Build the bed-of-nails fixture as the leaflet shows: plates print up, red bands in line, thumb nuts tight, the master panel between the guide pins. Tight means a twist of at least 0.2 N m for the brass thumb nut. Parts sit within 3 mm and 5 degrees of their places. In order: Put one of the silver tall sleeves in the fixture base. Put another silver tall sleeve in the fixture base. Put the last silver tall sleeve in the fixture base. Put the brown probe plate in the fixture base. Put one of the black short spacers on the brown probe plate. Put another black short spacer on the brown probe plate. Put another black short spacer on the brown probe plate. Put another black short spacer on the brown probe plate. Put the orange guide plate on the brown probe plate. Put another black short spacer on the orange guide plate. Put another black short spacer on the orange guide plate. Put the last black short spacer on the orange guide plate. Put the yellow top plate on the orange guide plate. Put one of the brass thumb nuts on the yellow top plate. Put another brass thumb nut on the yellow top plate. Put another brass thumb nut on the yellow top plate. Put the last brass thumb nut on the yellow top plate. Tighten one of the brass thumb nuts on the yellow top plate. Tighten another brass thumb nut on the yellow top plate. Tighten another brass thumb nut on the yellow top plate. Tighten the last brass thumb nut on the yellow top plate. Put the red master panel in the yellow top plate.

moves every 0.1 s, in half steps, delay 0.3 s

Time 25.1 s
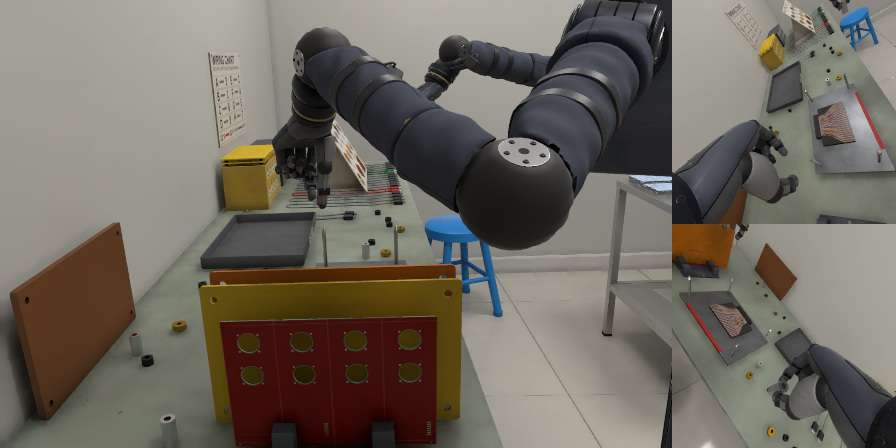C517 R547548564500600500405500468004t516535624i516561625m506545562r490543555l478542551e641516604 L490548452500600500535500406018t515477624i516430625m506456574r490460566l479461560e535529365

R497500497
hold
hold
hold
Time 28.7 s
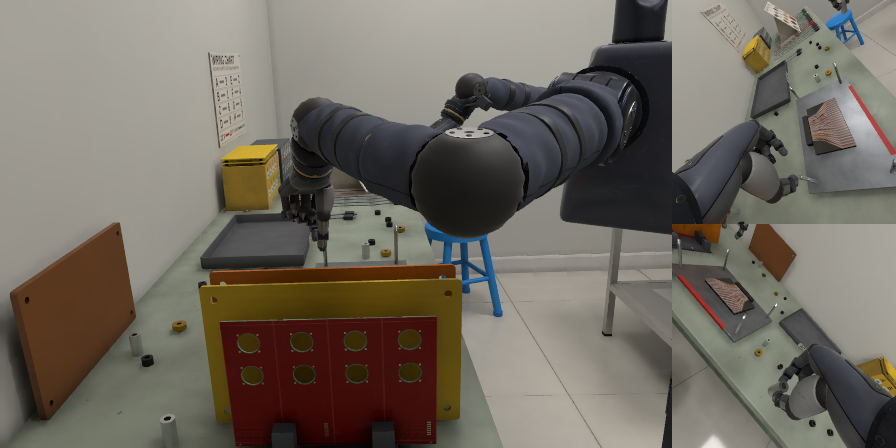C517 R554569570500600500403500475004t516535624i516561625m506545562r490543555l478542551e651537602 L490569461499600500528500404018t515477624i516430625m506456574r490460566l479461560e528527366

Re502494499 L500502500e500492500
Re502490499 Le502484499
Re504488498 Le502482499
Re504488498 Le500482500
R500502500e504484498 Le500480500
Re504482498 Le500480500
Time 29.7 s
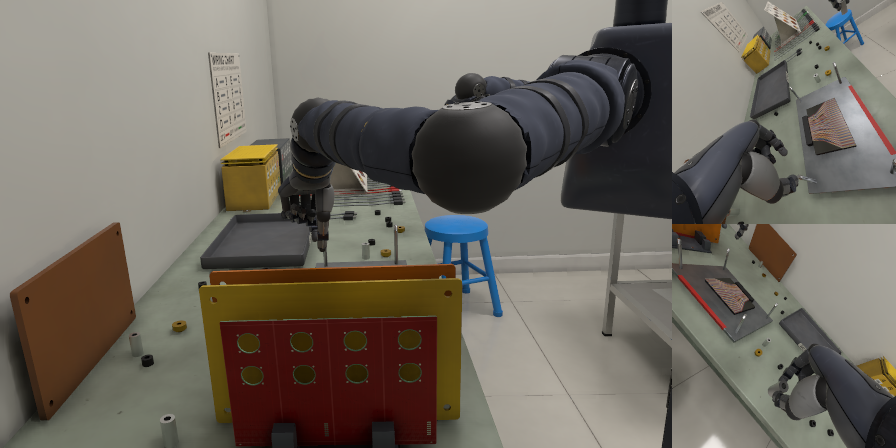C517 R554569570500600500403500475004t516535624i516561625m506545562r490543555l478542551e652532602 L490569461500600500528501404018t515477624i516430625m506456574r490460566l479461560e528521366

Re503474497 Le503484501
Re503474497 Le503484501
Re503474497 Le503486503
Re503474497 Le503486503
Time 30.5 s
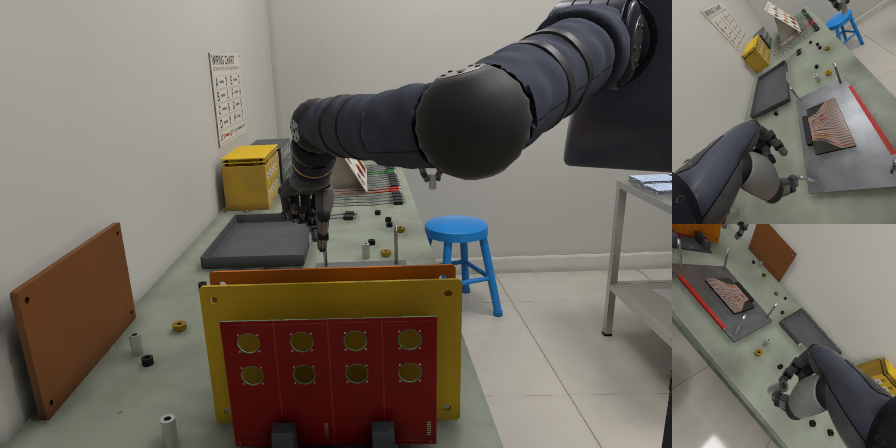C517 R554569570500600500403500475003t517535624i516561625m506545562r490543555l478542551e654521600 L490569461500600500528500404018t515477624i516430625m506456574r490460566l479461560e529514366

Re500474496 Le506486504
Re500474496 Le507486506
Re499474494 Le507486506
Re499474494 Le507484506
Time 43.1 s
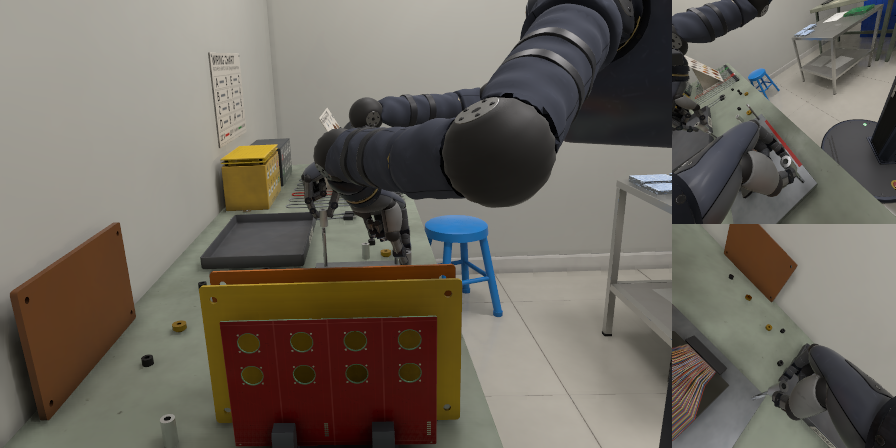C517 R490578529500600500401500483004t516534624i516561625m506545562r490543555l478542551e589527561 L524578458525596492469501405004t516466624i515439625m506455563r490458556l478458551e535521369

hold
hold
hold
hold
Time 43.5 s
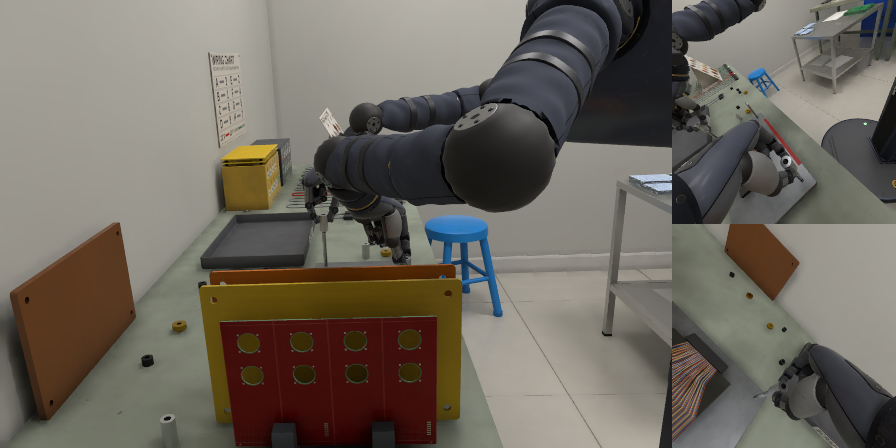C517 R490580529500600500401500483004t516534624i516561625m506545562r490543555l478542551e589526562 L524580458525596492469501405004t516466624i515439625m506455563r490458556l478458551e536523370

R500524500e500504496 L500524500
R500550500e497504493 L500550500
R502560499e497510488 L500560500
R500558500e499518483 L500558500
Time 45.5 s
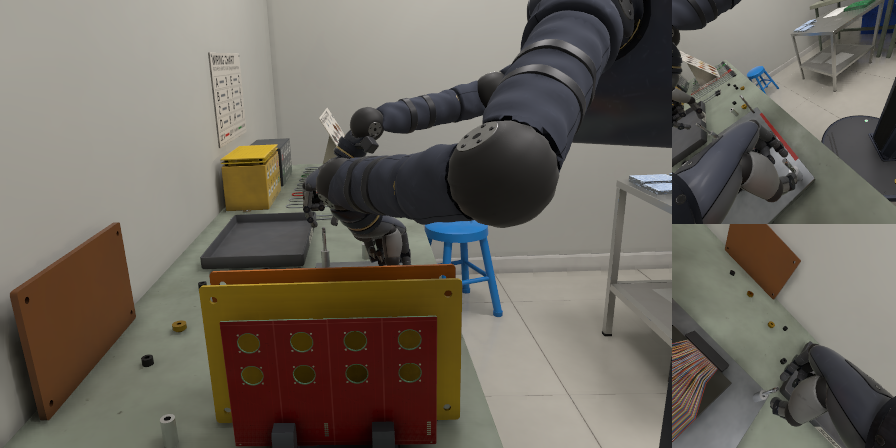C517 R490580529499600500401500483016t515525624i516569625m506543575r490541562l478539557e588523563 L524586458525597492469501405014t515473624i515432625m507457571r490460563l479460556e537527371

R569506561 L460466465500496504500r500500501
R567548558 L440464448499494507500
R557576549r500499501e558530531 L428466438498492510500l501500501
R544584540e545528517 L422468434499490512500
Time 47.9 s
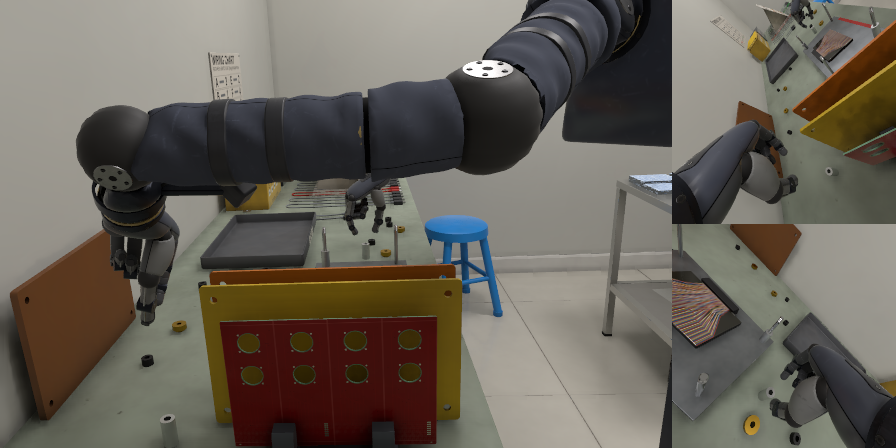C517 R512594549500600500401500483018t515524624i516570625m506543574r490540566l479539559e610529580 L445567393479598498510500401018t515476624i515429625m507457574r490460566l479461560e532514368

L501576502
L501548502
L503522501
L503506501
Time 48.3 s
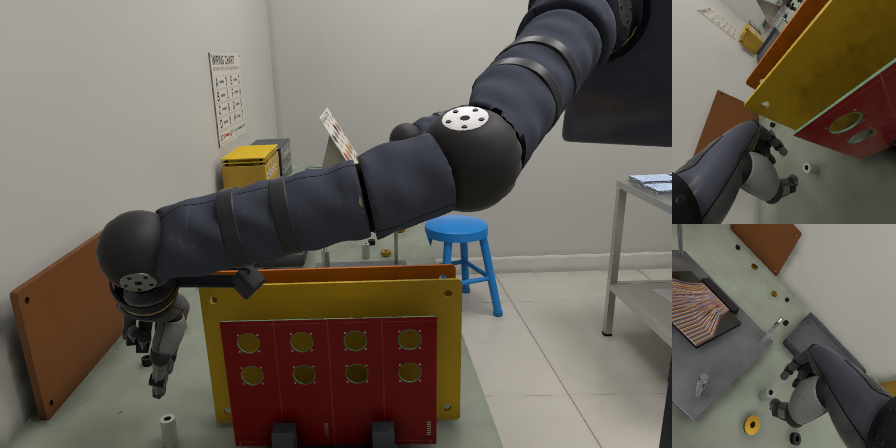C517 R512594549500600500401500483018t515524624i516570625m506543574r490540566l479539559e610529580 L445590393479598498510500401018t515476624i515429625m507457574r490460566l479461560e530524374

hold
L500500500
R500502500 L498502501
R500518500 L496516500499500503500
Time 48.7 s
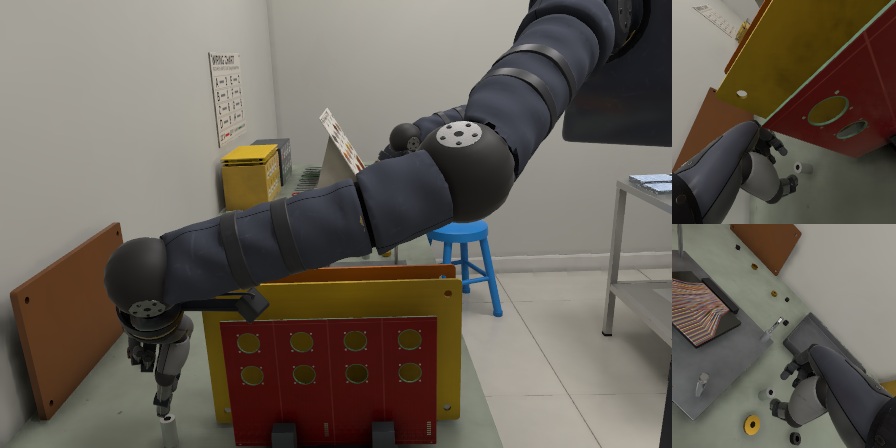C517 R512594549500600500401500483018t515524624i516570625m506543574r490540566l479539559e610529580 L445594393478598498510500401018t515476624i515429625m507457574r490460566l479461560e529527377

R500534500 L492532501
R502540499 L495538502
R500538500t500503500i499497500 L496536502t500497500i499503500
R501528502t500504500 L500526500t500496500i499504500
R501514502t500504500i500496500 L500514500i500504500
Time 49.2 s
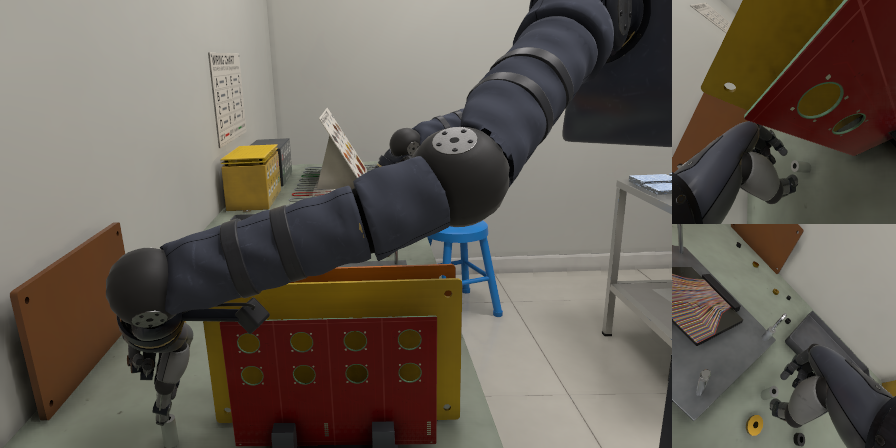C517 R512597549500600500401500483018t515524624i516570625m506543574r490540566l479539559e609530579 L444598393477597498510500401018t515476624i515429625m507457574r490460566l479461560e528529379

Rt500504500i500496500 Lt500497500i500505500
Rt500503500i500496500 Lt500497500i500505500
Rt500503500i500496500 Li500505500
Rt500503500i501496500 Lt500497500i501505500
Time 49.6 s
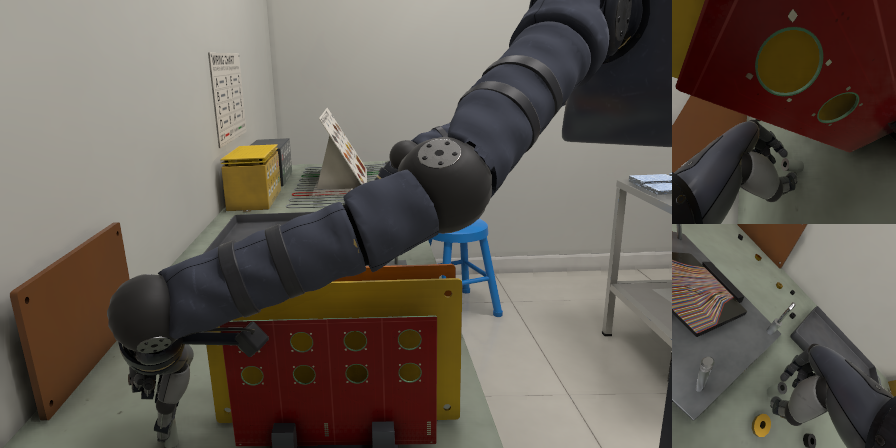C517 R512603549500600500401500483013t515527624i515568625m506543574r490540566l479539559e609533577 L444604393477597498511500401013t515473624i515432625m507457574r490460566l479461560e526532383

Rt500503500i501496500 Lt500497500i501505500
R500496500t499503500i500496500 L500496500t500497500i501505500
R500472500t500499500i499500500 L500472500t500501500i500502499
R502446499t500504499i500496499m500500499r500500499 L500446500t501495499i501506498m500500499r500500499l500500499e513472466
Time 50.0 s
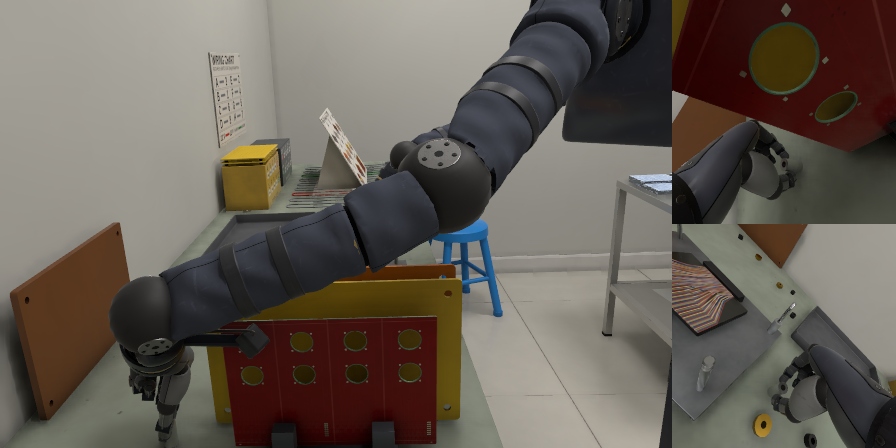C517 R512604549500600500401500483007t515531624i515563625m506543574r490540566l479539559e609533577 L444604393477597498511500401008t515470624i515438626m507457574r490460566l479461560e526532383

R507444497t501509497i501491497m500500497r500500497l501501498 L501446506500502500500t501490497i501510496m500500497r500500497l500500497e508470470
R518452492t501513496i502488496 L497456517t501487496i501511496e499480483
R539446478m500500497r500500497l501500497 L486454541502508499500m500500497r500500497l501500497
R558434468i502488496m500500497r500500497l500500497e538476536 L477444565501516497500t501488496i502511496m500500497r500500497l501499498
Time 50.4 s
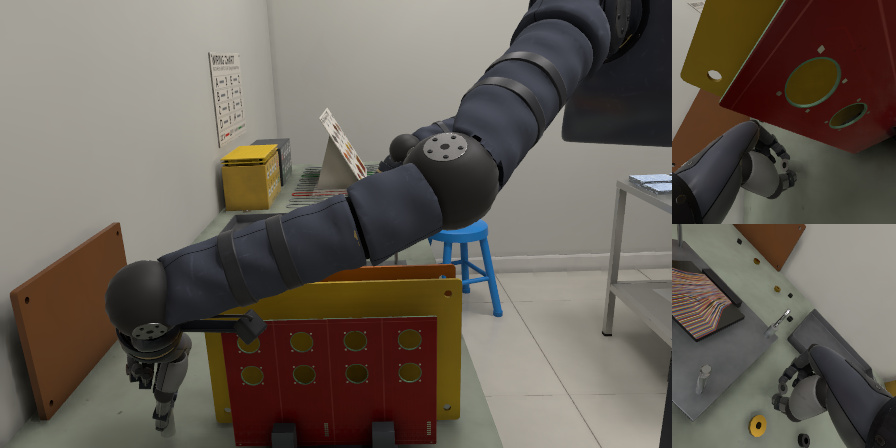C517 R512598549500600500401500483006t515531624i515561625m506543574r490540566l479539559e610531579 L443598393477597497511500401006t515470624i516441625m507457574r490460566l479461560e528529380

R568430461m500500497r500500497 L473440578499520498500t501488497m500500497l501499498
R568432456m500500497r500500497l500500498 L478442582500522500500m500500497r500500497l500500498
R546442440t502512497m500500497r500501497l501501498 L494448586500524500500
R517458431499498498500 L515456587500524500500m500500497r500499497l500500498
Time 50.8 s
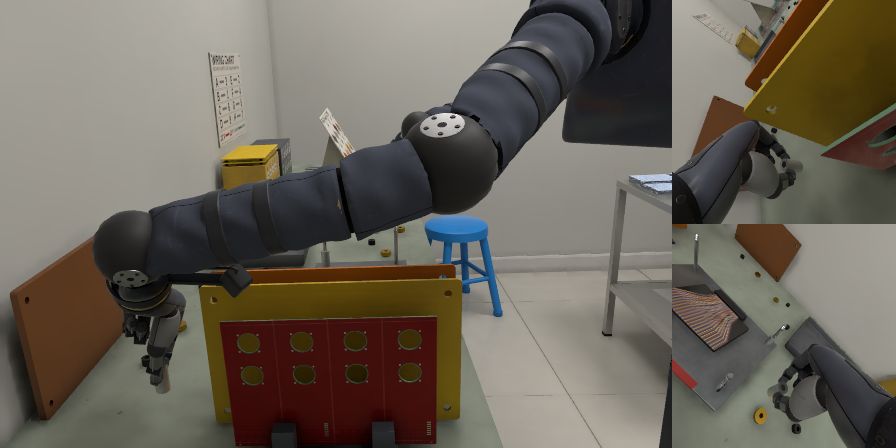C517 R520585544499600500401499483004t515533624i516560625m507544570r490540562l479539556e615527585 L440587402478598499504500400004t515468624i516442625m507457570r490460562l479460556e525524379

R496488443m500500497r500501497l500501498 L536468585502526499500
R487512466 L553476579502528499500t502488496m500500497r500499498l500499498
R492514486i502489496m500500497r500501498l500501498 L569484572502526499500e516494477
L578488568502526499500m500499498r500499498l500499498
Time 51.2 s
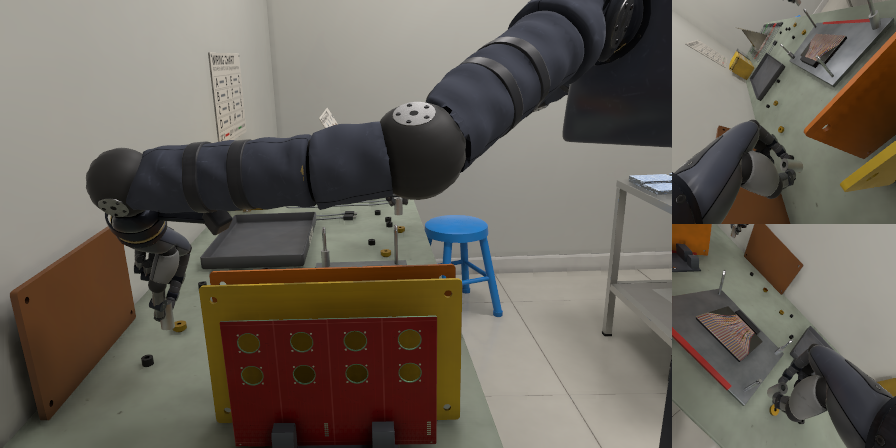C517 R530573532499600500402499483004t515533624i516560625m507544567r490540559l479540553e617525587 L440576421478598503486499401004t515468624i516442625m507457567r490460559l479460554e520523384

L585494563502528499500
R500500500m500501499r499501499l500501500 L587498558502526499500
L586500556502524499500
L586502556503522501500
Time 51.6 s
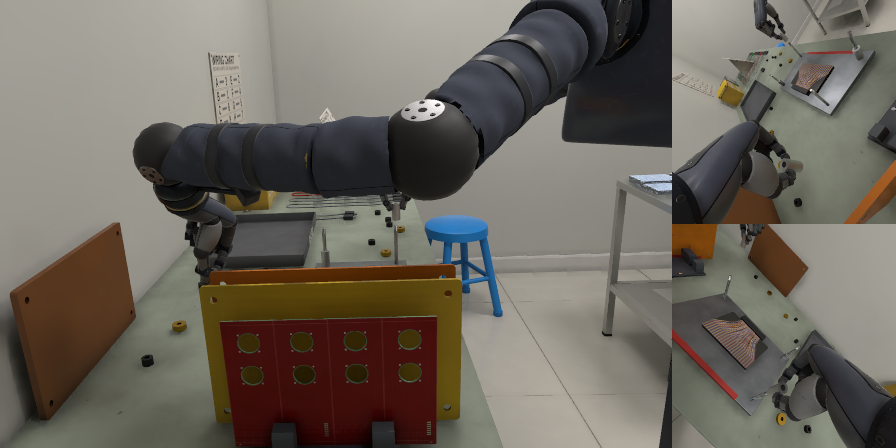C517 R528574527500600500402500482004t515533624i516560625m507544564r490541557l479541551e614526584 L454572437479598507466500406004t515468624i516442625m507456564r490459557l478459552e523522380

L586504556501520502500
L580506552500518500500
L558512537502512499500
L534516522502506499500e503506501
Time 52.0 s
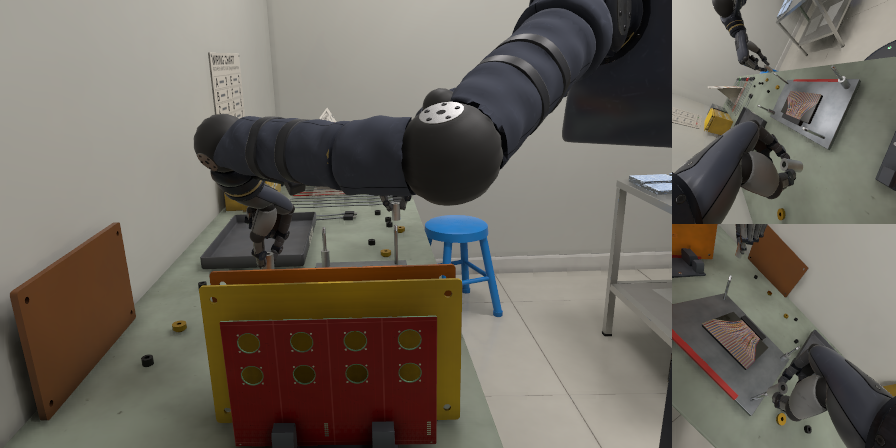C517 R528574527500600500402500482004t515533624i516560625m507545563r490542556l478542551e614526584 L473572450481597511449500414005t515468624i516442625m507455563r490458556l478459551e527523376

L515512509
hold
hold
hold
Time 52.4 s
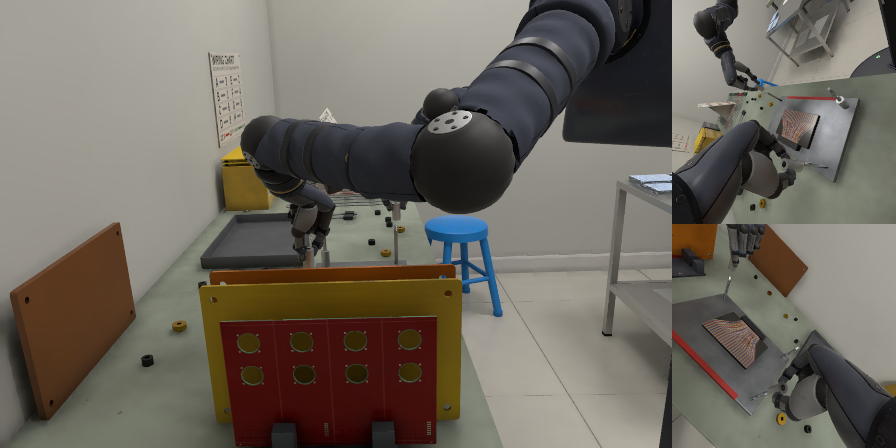C517 R528574527500600500402500482004t515533624i516560625m507545563r490542556l478542551e614526584 L486574459481597513441500419005t515468624i516442625m507455563r490458556l478459551e529525376

R500506500 L500506504
R499512498 L501514506
R499514498 L500516504499500498500
R500514500 L501514502
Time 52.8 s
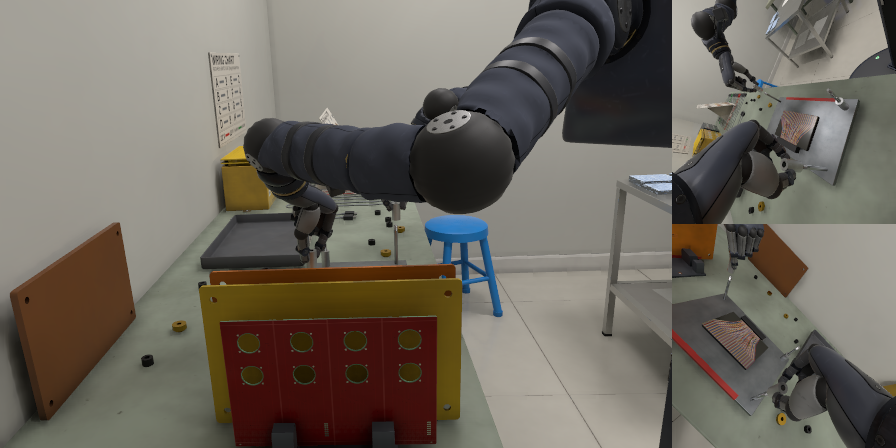C517 R528574527500600500402500482004t515533624i516560625m507545563r490542556l478542551e614526584 L487575459481597513441500419005t515468624i516442625m507455563r490458556l478459551e529525376

R500514500 L501512502
R500512500 L500512500
R502508499
L502502499
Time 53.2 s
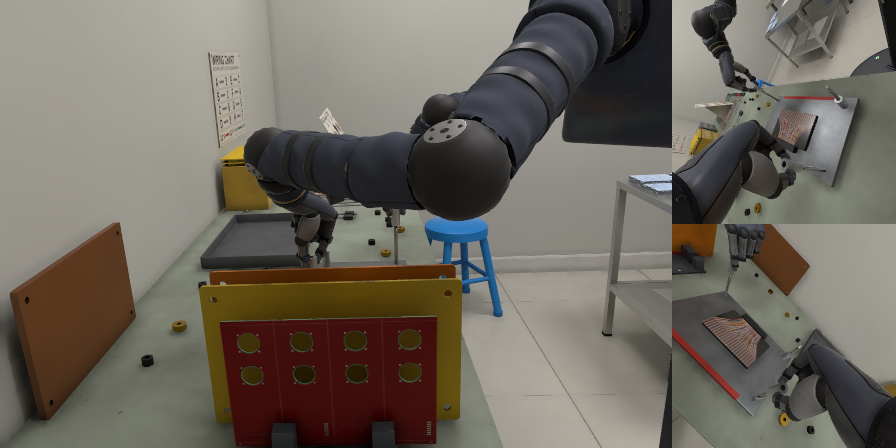C517 R528578527500600500402500482004t515533624i516560625m507545563r490542556l478542551e614528584 L487578460482598513441500419005t515468624i516442625m507455563r490458556l478459551e529526377

hold
hold
R500524500 L500524500
R500548500e505518491 L500550500
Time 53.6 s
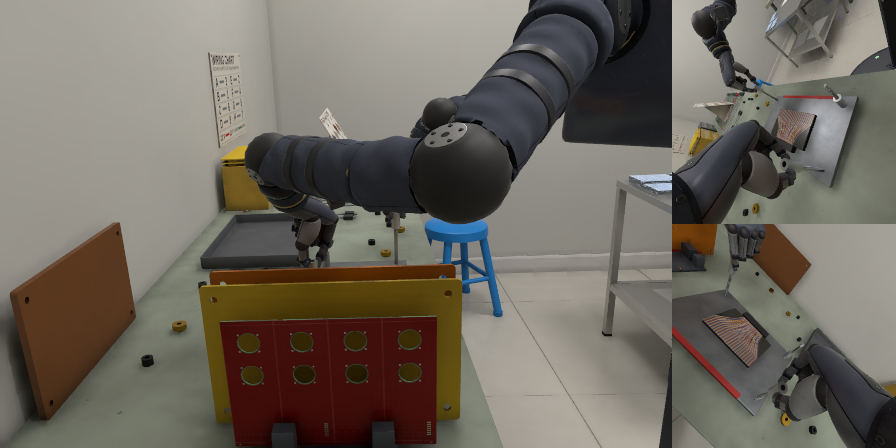C517 R528579527500600500402500482004t515533624i516560625m507545563r490542556l478542551e614529583 L487580460482598513441500419005t515468624i516442625m507455563r490458556l478459551e529527377

R500560500e504520489 L501558502
R500558500t503512496r500501500 L501558502
R502558499 L502558499
R502554499t502509497i501492497 L502554499t502490498i501508498r500499500
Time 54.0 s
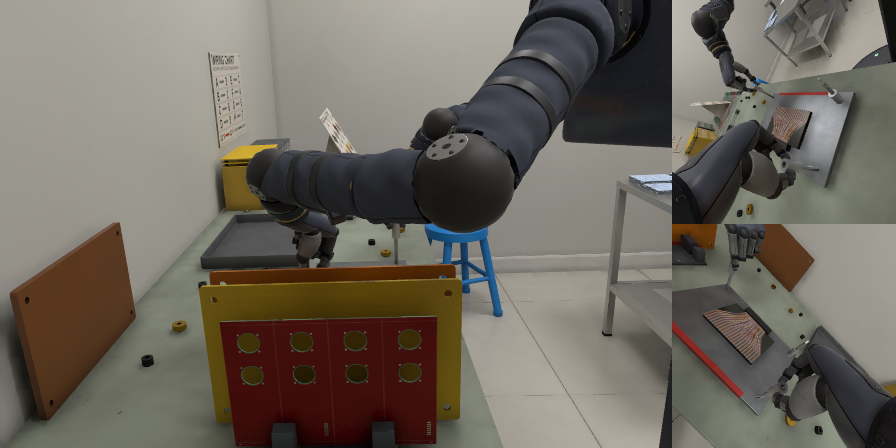C517 R528586527500600500402500482004t515533624i516560625m507545563r490542556l478542551e615531582 L486587460482598513441500419005t515468624i516442625m507455563r490458556l478459551e530530378

R502538499t500503499i500497499 L503544497t500496499i500502500m500500502
R498524496t499499500i500500499r500499500 L501546493t499498500i499497501m500500503r500501500
R496514495t499496501i500500499 Lt499499499i499495500m500501504r500501500
Rt499495501i500501500 Lt501499499i499494500m500500505
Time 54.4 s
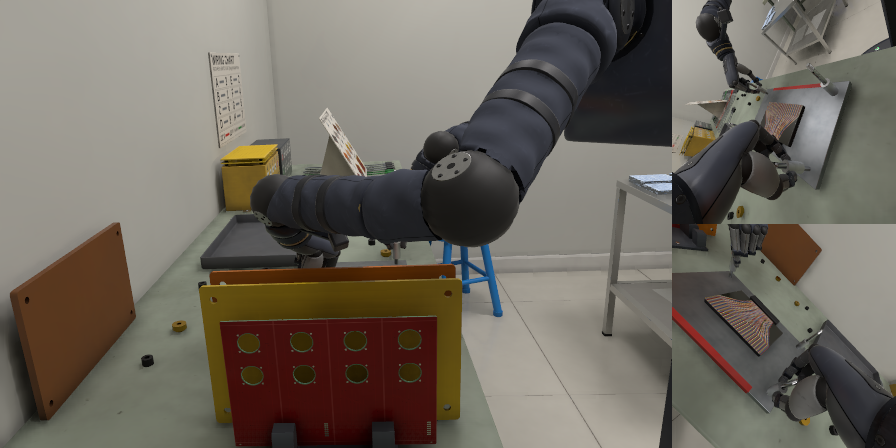C517 R528597528499600500402499483004t516534624i516562625m507545562r490543556l478542551e616536579 L487594461481597514441500419007t516472625i516445624m507455558r490458556l478459551e531535381

Rt499495500i500503500 Lt502500499i500494500
R496496495t500495500i500504500m500500502r500499502l500498503 L499532487500500496500t502500500i500493501m501500511r500500503l500500503
R496464495i500504500m500499509r500499506l500499503 L498500486t502500500m500500518r500501503l500501503
R494430496i499502500m500499508r500499506l500499504 L498462486i499496500m500499522r500501507l501502506
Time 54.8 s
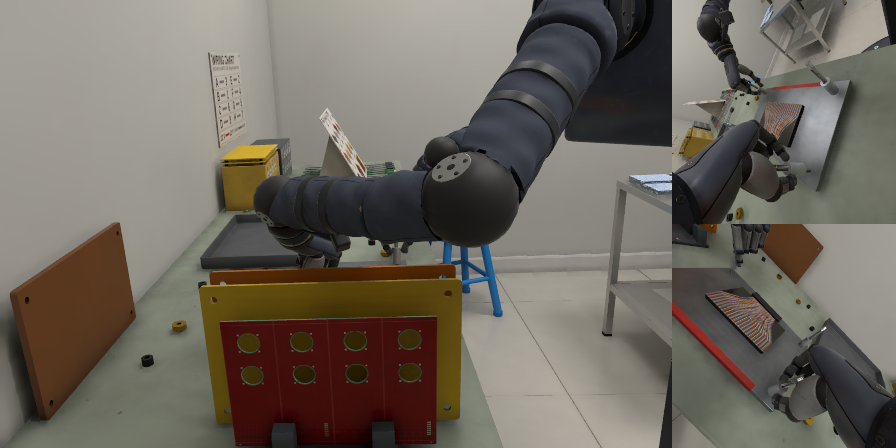C517 R529599528499600499402499482009t515530624i515564625m507545562r490542556l478542551e616537579 L487595462480597513441499419012t513475624i516439625m506456555r490458556l478459551e531536382

R497410497t500499500m499499510r500500503e488458523 L499432492l500501504
R502414499r500500502l501498504e487456521 L500418500t500499500l500500503
R503448503m500500503r500500502 L503444503m500500499r500500502l500500502
R502482504l501499503 L502480504r500500502
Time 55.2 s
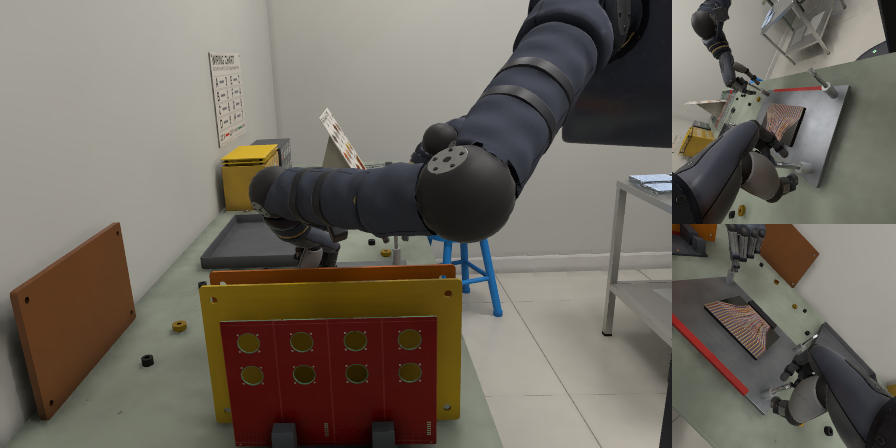C517 R528589527500600499402500482014t515527624i515568625m507544570r490540562l478541555e616535581 L486590460482598513441499419016t515475624i515433625m506457574r491460562l479460556e531533380

Rr500500502
Rr500500502 Lr499500502l500500501
Rl500500501
R502500499
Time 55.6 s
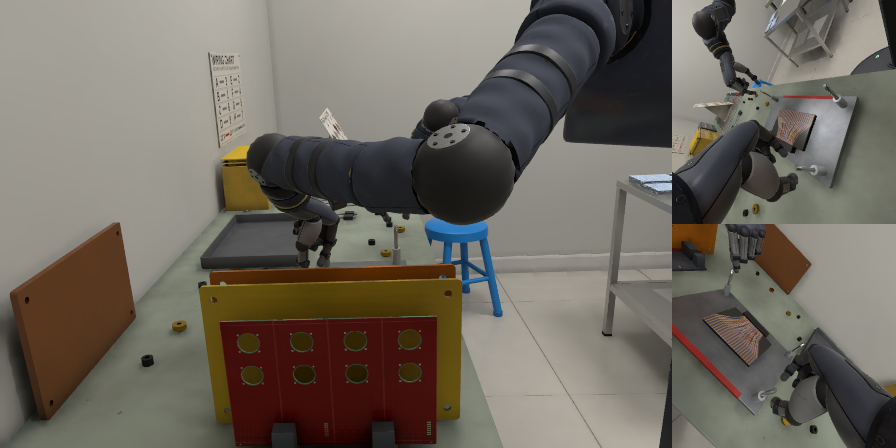C517 R528580527500600500402500482015t515526624i515568625m507543574r490540564l479539559e614529583 L487580460482597513441500419015t516474624i515432625m506456575r491460565l478460558e529528377

R501500497 L504500498l501501501
L501500497
R499502498
hold
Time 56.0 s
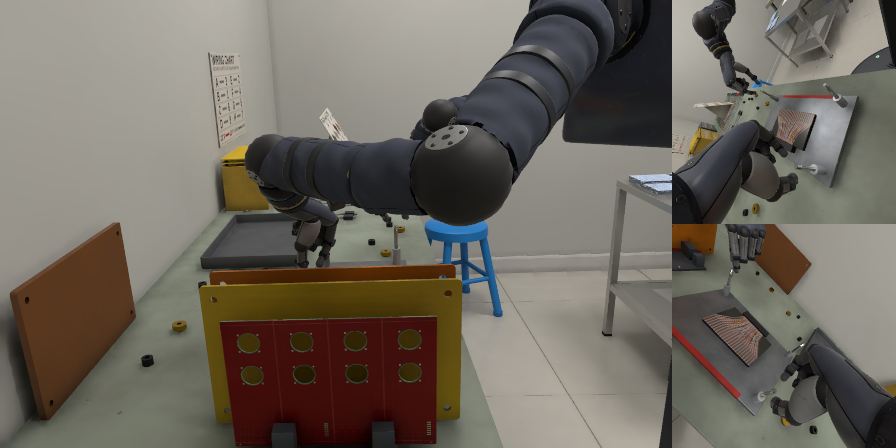C517 R528580527500600500402500482015t515526624i515568625m507543574r490540566l479539560e614528584 L487580460482597513441500419015t516474624i515432625m506456575r490460566l478460559e529528378

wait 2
Lt499501500i500498501
Lt499509501i500489502m499500510r500501504l500500501
Lt499522502i502477502m498486534r500500523l501502514
Lt500532499i504470499m497464546r498477549l499490538
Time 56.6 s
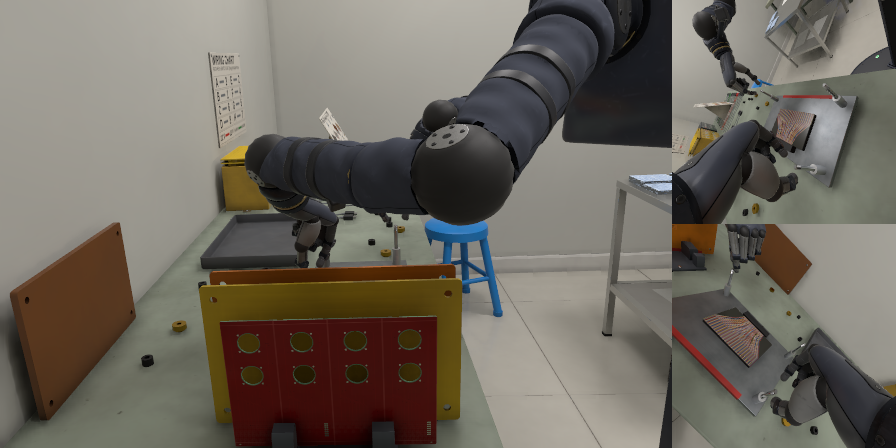C517 R528580527500600500402500482015t515526624i515568625m507543574r490540566l479539560e614529583 L487580460482597513441500419015t516474624i515432625m506456575r490460567l479461560e529528377

Lt501529497i503475497m499443537r497441549l495458546
Li504485497m500458516r498440530l491439528
Lm501475502r500457506l493448504
Lm500488499r501482498l499476495
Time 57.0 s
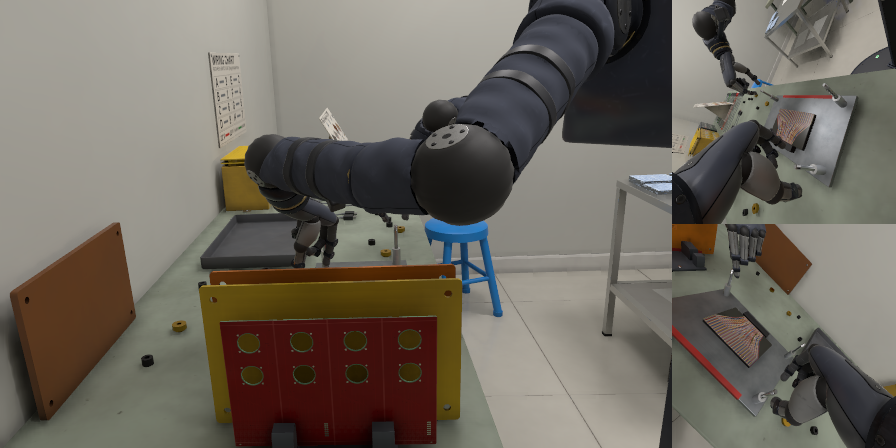C517 R528580527500600500402500482015t515526624i515568625m507543574r490540566l479539560e614529583 L487580460482597513441500419053t514495626i517409627m504444609r489459593l480463577e529528377

Lr500492498l501491496
Ri500500501 L502500499r500497499l501497499
Rt500495501i500506502m499500505r500499502 Ll500497499
Rt500483502i501516502m498507525r500499516l501498506 Ll500498499
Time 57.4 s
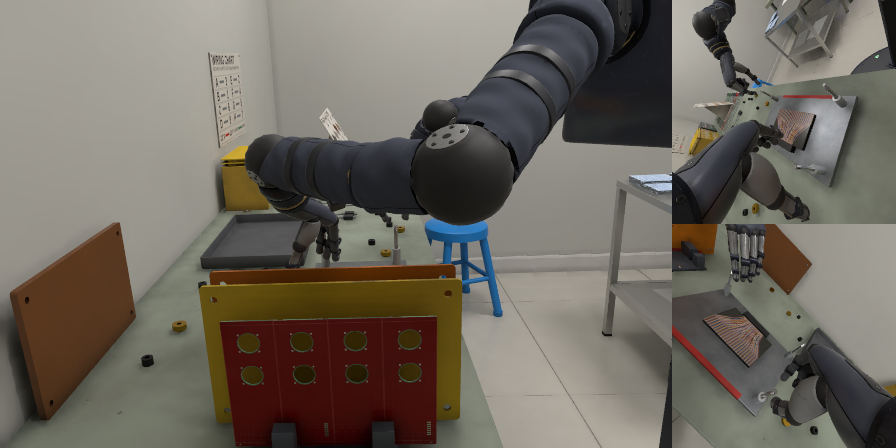C517 R528580527500600500402500482015t515526624i515568625m507543574r490540566l479539560e614529583 L487580460482597513441500419096t515512623i521395624m504398625r488396623l471401605e529528377

Rt500470501i501529500m497531545r498512541l501502528 L500500500l500498499
Rt500468498i505528498m497555543r497547552l497527546
Rt500478496i506520496m498553524r497562537l492556538
Rm502529505r499553513l492560514
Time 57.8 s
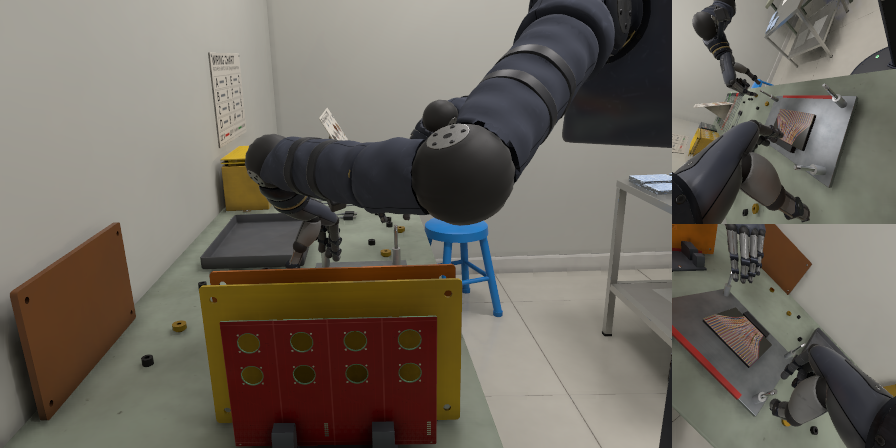C517 R528580527500600500402500482024t515520625i515575627m507543583r490539571l479538561e614529583 L487580460482597513441500419096t515512623i521395624m504394625r488393622l472397603e529528377

Rt500496499m501514499r501523500l497535498
Rr501510498l500514495
Rr500504499l501507496
Rl500505497
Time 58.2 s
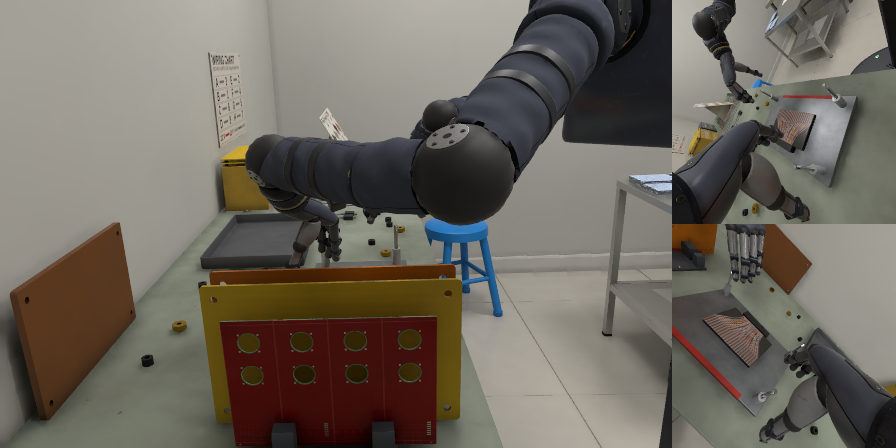C517 R528580527500600500402500482096t515489623i520602625m503600626r487597623l472588609e614529583 L487580460482597513441500419096t515512623i521395624m504394625r488393622l472396602e529528377

hold
hold
hold
R498488496499496503500t500506501i500496500m500493500r500493500l500494503 L491484500500496500500t500487502i500510501m500507500r500507500l500505503
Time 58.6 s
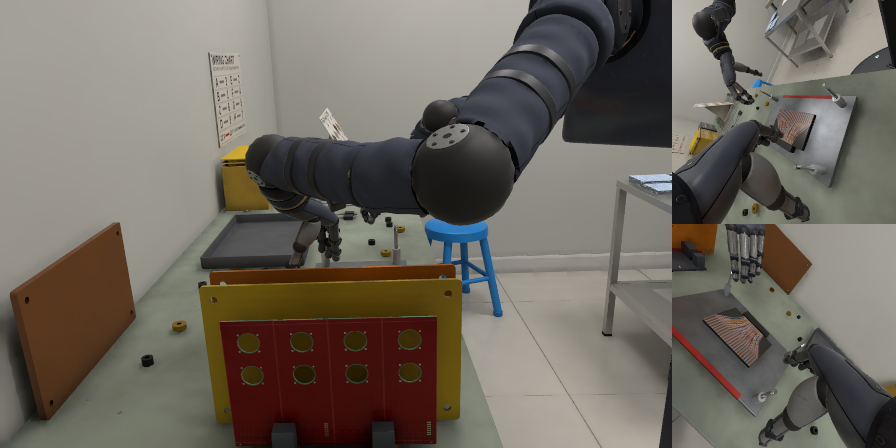C517 R528580527500600500402500482096t515488623i521602626m504606625r487607621l472602603e614529583 L487580460482597513441500419096t515512623i521395624m504394625r488393622l472396602e529528377

R499478492500490509500t500512501i500491500m500487500r500487500l500489505 L479470496502488499500t500482502i500515501m500513500r500512500l500509505
R498480490500474520500t500514501m500488500r500488500l500489505 L448466491504470500500t500484501i500513500m500513500r500512500l500509505
R499486487501458528500t500513500i500495498m500488500r500488500l500488502 L421468485507452501500t500488500i500511500m500513500r500512500l500510504
R500490489503452531500t500513500i500493499m500488500r500487500l500489501 L414470484510444502500t499489500i500512500m500512500r500512500l501511503
R500490489507452534500t500513500i500489500m500488500r500488500l500497500 L418474484511442504500t499486500i500512500m500512500r500512500l500513501
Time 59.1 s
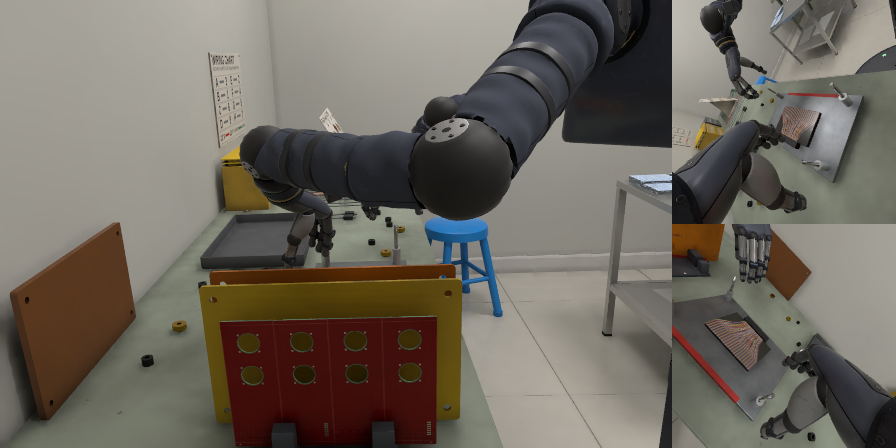C517 R527577526495600499403495476084t515496624i521594627m504597625r487597621l473593608e614528584 L483576459481597513447501415078t516499625i521407626m504403625r488403622l472402606e529526377

R498492490509452535500t500505500i500488500m500490500r500494500l500497500 L424476486511440504500t500488500i500512500m500512500r500512500l500509499
R500492489511452535500t500504500i500495500m500495500r500495500e500458520 L427478489512440503500t500490500i500511500m500512500r500512500
R500494491515454535500t500503500i500496500m500497500e490448517 L429480488513440505500t500498500i500505500m500510500r500511500l500507499
R499494492518456536500t500499500i500499500m501500500r500497500e480438513 L431480487514440507500t500498500i500504500m500505500r500505500l500505500
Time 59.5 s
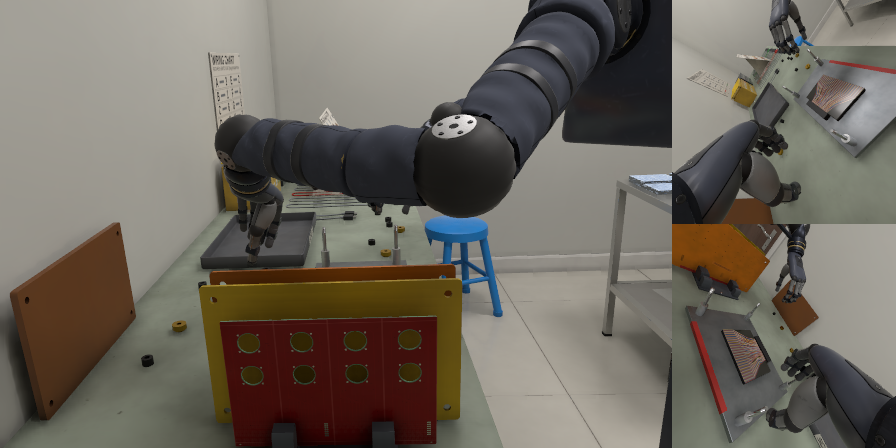C517 R526575523471596498422475443056t515512624i521583626m504582625r487582621l472583610e620526588 L464570456475596511487507401049t515484625i521421625m504419625r488417622l473419611e529525376

R499496492520458535500t501507500i500494500m500497500 L433480488516442506500t500498499i500502500m500499500r500503500l500505500
R498496490524458535500t500502500i500499500m500499500 L434480490518442505500t501487497i500508498m500501499
R498496490527460536500t500509499i500496499m500498499 L434480490518440507500t500497500i500502500m500501500
R499496492529464535500t500499500i500502500m500501500 L432480489518442507500t501491498i500505499m500504499
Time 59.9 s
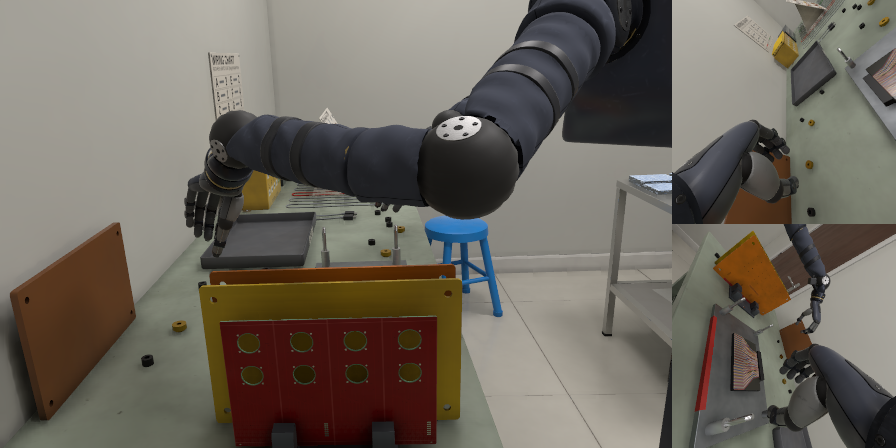C517 R525573521447585495455467417049t515514624i521578626m504578625r487578621l473580610e619515592 L448565453468594508531518407034t515478625i521430625m504429625r488429622l473427609e530526376

R500498491532466536500t500498500 L432478489518442507500t500505501i500496501m500501501
R499498492533466535500 L430478490521442508500
R499498492536470536500 L425476490522442510500
R496498491539472538500 L420476488522444510500
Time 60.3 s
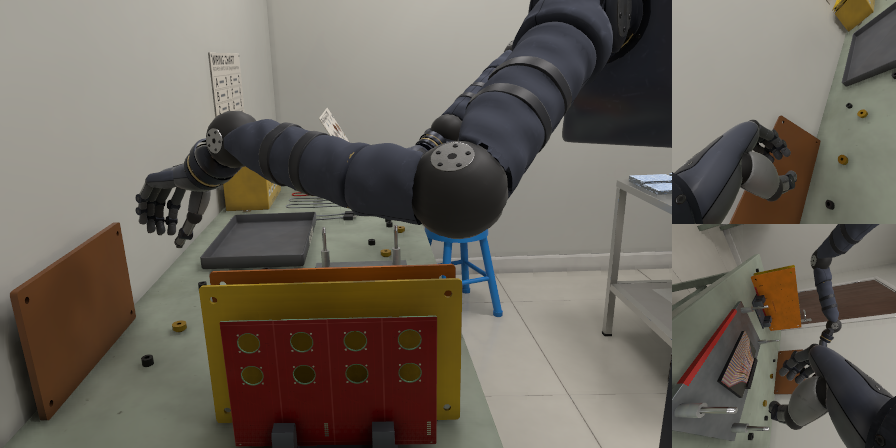C517 R524571519427568494489480403042t515519624i521576625m504577625r487578621l473580610e613504592 L433560450462592505566531432022t516470623i521435625m504431624r488430622l473428609e529532381

R498498490540476537500 L413474486522444510500
R499498492540478537500 L412476485521448508500
R497498493540482537500 L432488491516464506500
R496498491543484538500 L459502496506482504500
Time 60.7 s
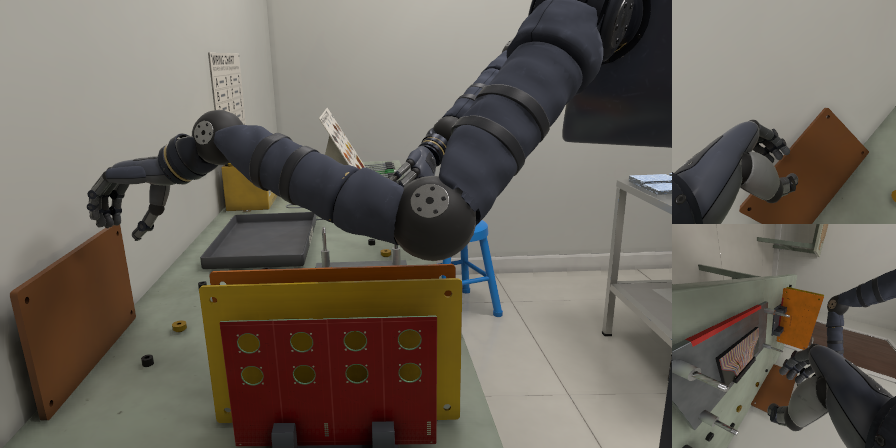C517 R522570517412547492514509401046t515517624i521578626m504578625r487578621l473580610e611504591 L416555447455589503585544472030t515475624i521431625m504430626r488430622l473428609e526544397

R498498490545488537500 L481504497502492504500
R498498490545492537500
R496498491546494539500
R496498491546496539500
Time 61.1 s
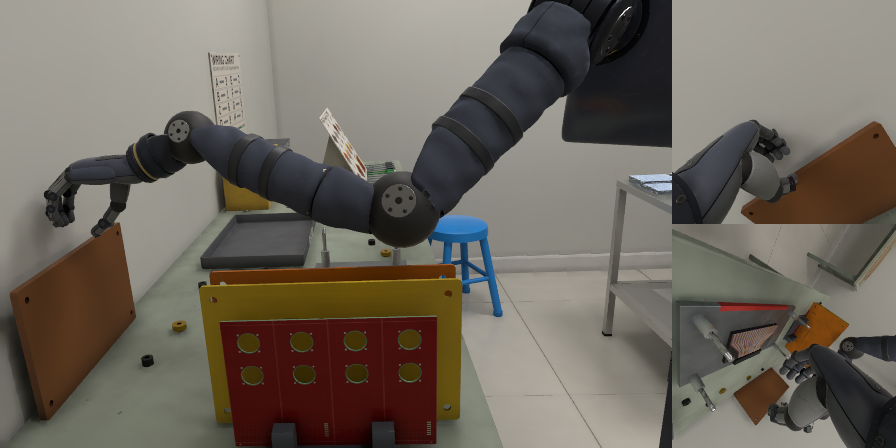C517 R521569515403524491519545413046t515517624i521578626m504578625r487578621l473580610e613510590 L403554445452588501588548497030t515475624i521431625m504430626r488430622l473428609e519546414

R496498491545500537500e512558482
R495498489545502537500e509560476
R495498489546506539500e505556472 L500500500
R494498487546510539500
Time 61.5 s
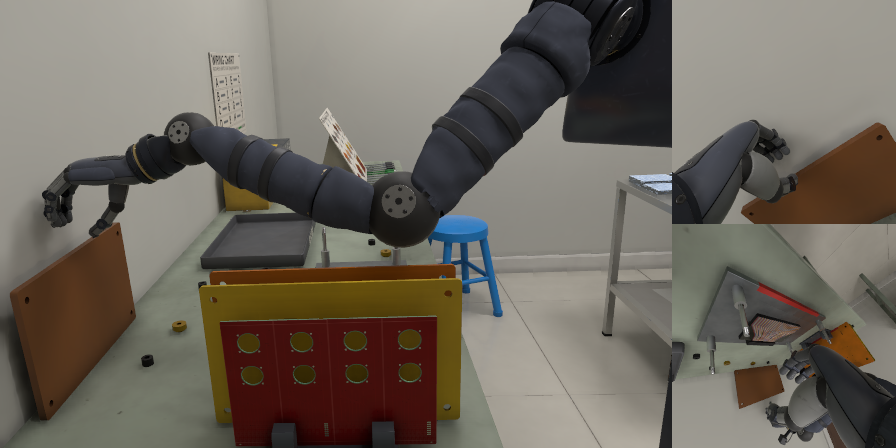C517 R520567513400498491504576435046t515517624i521578626m504578625r487578621l473580610e615519588 L402553445451587501587549497030t515475624i521431625m504430626r488430622l473428609e519546414

R494498487543514538500
R492498488543516538500
R491498489543518538500
R492498486541522539500
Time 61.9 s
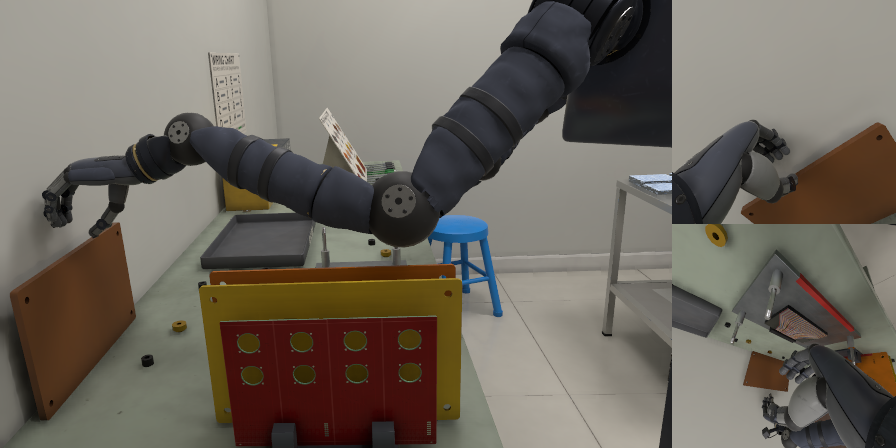C517 R519566510404472491477591466046t515517624i521578626m504578625r487578621l473580610e615532582 L402554445451587501587549497030t515475624i521431625m504430626r488430622l473428609e519546415

R492496486539524538500
R492496486535524535500
R492496488526522528500
R496496491516516517500e482514464
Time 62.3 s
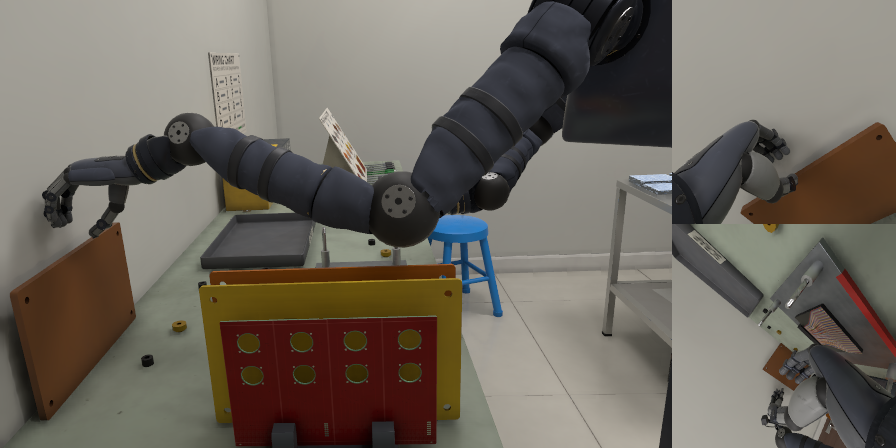C517 R517564508415449492448586501046t515517624i521578626m504578625r487578621l473580610e614544571 L402554445451587501587549497030t515475624i521431625m504430626r488430622l473428609e519546415

R498498496508508508500
hold
hold
hold
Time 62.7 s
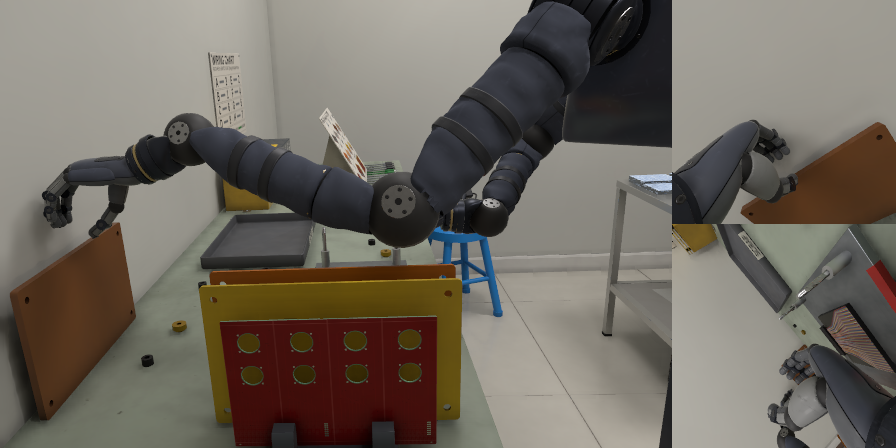C517 R516563505424435493436573524046t515517624i521578626m504578625r487578621l473580610e610550561 L402554445451587501587549497030t515475624i521431625m504430626r488430622l473428609e519546415

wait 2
R498500501
R499500503
hold
R500500500
hold
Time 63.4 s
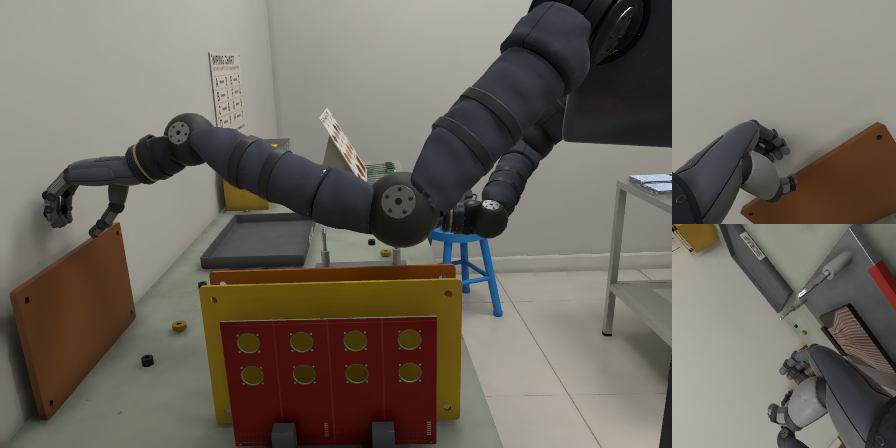C517 R516563506424435493436573524046t515517624i521578626m504578625r487578621l473580610e609550560 L402554445451587501587549497030t515475624i521431625m504430626r488430622l473428609e519546415

hold
Le497492488
L500498500e492478467
Le489468455
Le488462453
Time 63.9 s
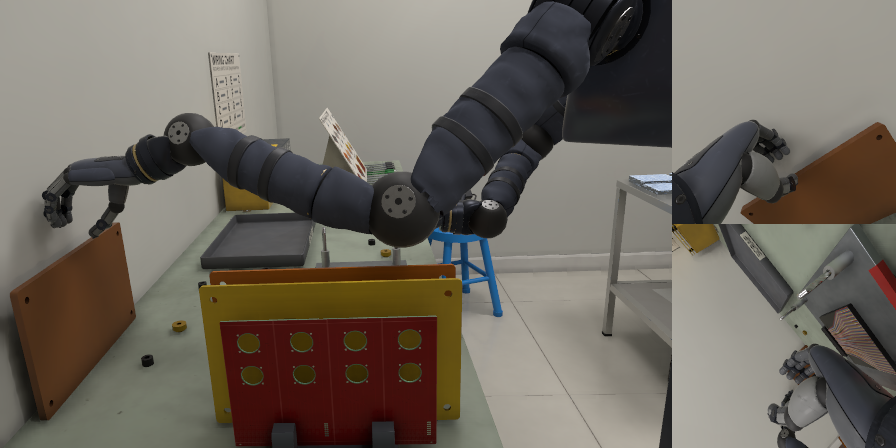C517 R516563506424435493436573524046t515517624i521578626m504578625r487578621l473580610e609550560 L402554445451587501587549497030t515475624i521431625m504430626r488430622l473428609e519546415

Le487460456
Le487458460
L501500502e486456464
Le489462474
